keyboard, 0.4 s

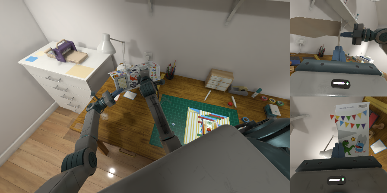R -10 508 618, -12 26 96, 11 96 -24, 0. L -151 581 537, 79 -32 52, 45 -26 -85, 0. Head -26 50. Camera 836, 0 77 64, 100 0 0

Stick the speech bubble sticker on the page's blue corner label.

R> a1 r6 w2 k6 l3 L> x1
